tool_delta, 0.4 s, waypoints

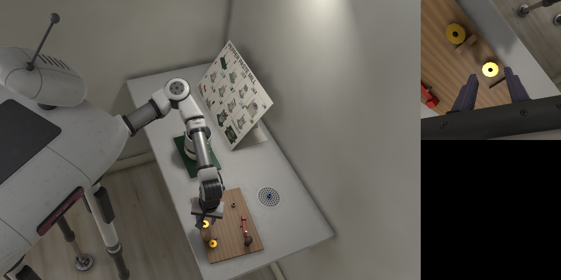R 95 1246 588, 0 100 1, -99 0 12, 44. Camera 1304, 7 79 61, 100 -9 0

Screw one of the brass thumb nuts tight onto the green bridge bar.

R500500531500500501500
